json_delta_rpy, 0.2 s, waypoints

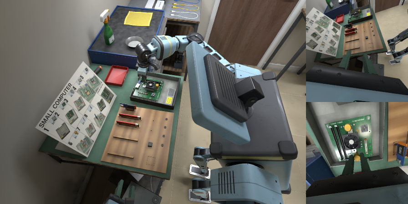R 564 -312 114, 1 1 -100, 1 100 1, 19. L 477 319 247, 15 -80 -58, -87 17 -46, 36. Base. Camera 366 412 911, 11 -57 -81, -98 -20 0

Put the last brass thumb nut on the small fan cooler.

{"right": {"position": {"x": 6.6, "y": -13.0, "z": -18.0}, "rotation": {"roll": -0.5, "pitch": -0.1, "yaw": 4.0}, "grip": 0.00}, "left": {"position": {"x": -0.4, "y": 0.4, "z": 0.0}}, "base": {"forward": -0.2, "left": 0.2, "turn_left": -0.1}}
